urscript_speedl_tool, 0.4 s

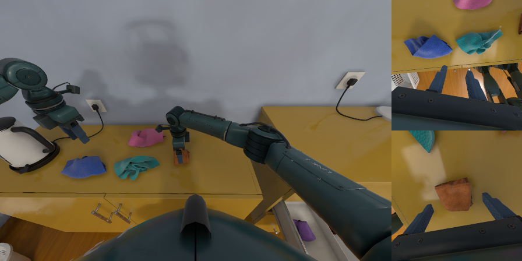R -71 502 392, 0 100 0, -5 0 100, 105. L -393 318 305, 0 100 0, 94 0 -33, 40. Base. Head 0 43. Camera 797, 0 68 73, 100 0 0

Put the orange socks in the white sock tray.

speedl(in_tool([0.004, -0.006, 0.073, 0.01, 0.01, -0.06]), a=5) # right
rq_move(12) # right
speedl(in_tool([0.000, 0.000, 0.000, 0.00, 0.00, 0.00]), a=5) # left
rq_move(161) # left
set_base([0.000, 0.000, 0.000])
set_head([0.00, 0.00])
